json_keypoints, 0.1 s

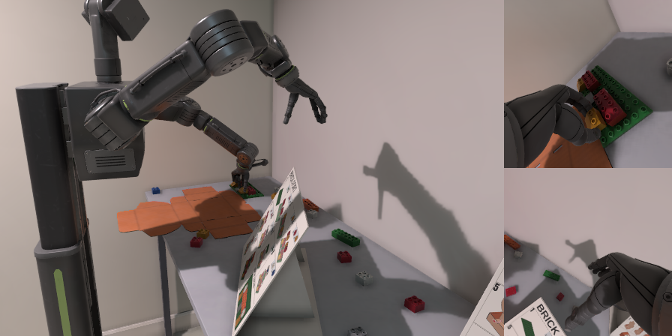R 557 -110 409, 0 0 -100, 100 0 0, 81, tips 13 -10 103, 18 89 104, 3 90 105, -11 90 102, -24 88 86. L 514 433 37, 0 0 -100, 10 -100 0, 27, tips 12 -19 104, 20 -58 105, 6 -58 105, -8 -35 47, -18 -34 43. Base. Camera 150 -1095 570, 25 93 -27, 97 -26 0
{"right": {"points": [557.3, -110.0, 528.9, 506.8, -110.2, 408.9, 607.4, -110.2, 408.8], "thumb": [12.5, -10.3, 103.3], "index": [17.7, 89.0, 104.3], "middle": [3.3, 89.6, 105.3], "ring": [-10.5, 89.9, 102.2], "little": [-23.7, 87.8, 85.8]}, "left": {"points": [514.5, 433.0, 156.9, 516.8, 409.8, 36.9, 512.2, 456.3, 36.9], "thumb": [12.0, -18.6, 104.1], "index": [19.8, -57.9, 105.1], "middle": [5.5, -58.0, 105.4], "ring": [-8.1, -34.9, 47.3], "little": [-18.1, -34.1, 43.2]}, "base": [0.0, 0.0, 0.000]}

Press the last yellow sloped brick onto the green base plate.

{"right": {"points": [557.8, -110.0, 528.6, 507.2, -110.2, 408.7, 607.7, -110.2, 408.4]}, "left": {"points": [517.4, 432.5, 154.3, 518.9, 416.7, 34.3, 515.8, 448.3, 34.3], "thumb": [13.8, -33.6, 100.2], "index": [18.9, -50.5, 103.3], "middle": [5.1, -50.4, 102.1], "ring": [-8.2, -34.6, 47.4], "little": [-17.9, -34.6, 42.7]}, "base": [0.2, -0.1, 0.000]}
